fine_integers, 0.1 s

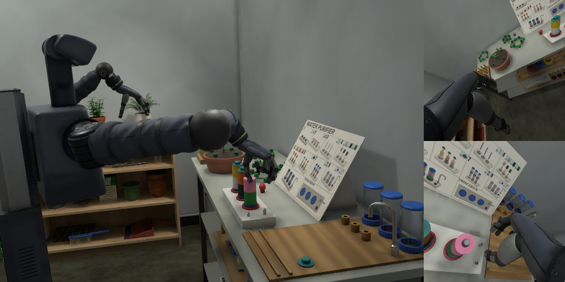R 548 -306 147, -1 -1 -100, 80 -60 0, 41, tips 15 19 124, 24 75 125, 6 75 125, -10 40 66, -21 39 60. L 404 379 313, 0 0 -100, -98 18 0, 96, tips 15 12 123, 21 -106 124, 4 -106 125, -13 -107 122, -28 -104 102. Base. Camera -161 -1179 502, 51 83 -20, 84 -53 -5
54768,-30603,14729,28080,13935,-143,4119,1472,1858,12407,2397,7457,12528,638,7498,12546,-961,4031,6611,-2139,3924,5965,40367,37853,31306,-20134,24089,11,9600,1510,1200,12309,2106,-10567,12423,401,-10621,12529,-1251,-10689,12155,-2812,-10439,10221,0,0,0

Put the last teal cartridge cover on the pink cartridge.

53298,-35516,12951,28071,13920,-161,4188,1486,1841,12448,2394,7463,12526,634,7471,12559,-963,4031,6592,-2120,3926,5971,40356,37838,31312,-20131,24079,20,9600,1510,1200,12309,2106,-10567,12423,401,-10621,12529,-1251,-10689,12155,-2812,-10439,10221,-3,0,5
